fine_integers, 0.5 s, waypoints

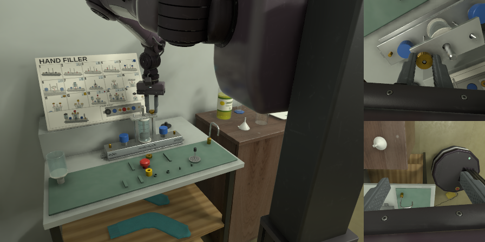R 420 -332 363, -1 0 -100, -96 -26 1, 110. L 562 203 175, 0 0 -100, 38 92 0, 25. Camera -404 382 531, 88 -28 -39, -31 -95 1
41989,-33183,36263,24953,-19071,-123,11000,56208,20342,17498,6153,30797,66,2457

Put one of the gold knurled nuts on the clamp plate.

41997,-33253,36218,24952,-19067,-129,11000,56215,20303,17460,21397,22998,67,2075
